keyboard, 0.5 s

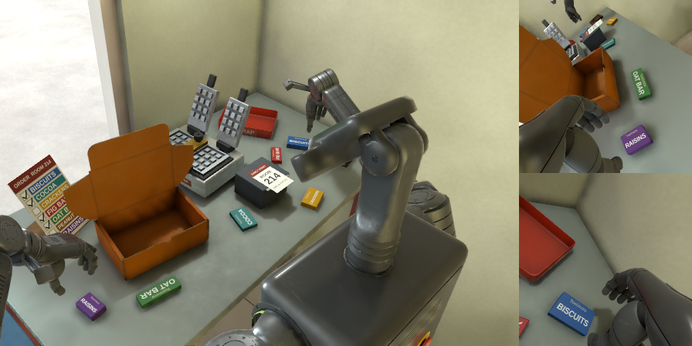R 230 766 1236, 0 100 -1, 14 1 99, 60, tips 15 9 124, 21 84 125, 4 84 126, -12 85 122, -27 87 110. L -323 769 567, 0 100 0, -58 0 -82, 53, tips 15 -13 124, 21 -81 125, 4 -82 125, -12 -81 122, -28 -83 109. Base. Camera 870, 5 63 78, 100 -8 0

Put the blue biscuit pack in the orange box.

R> f2 w2
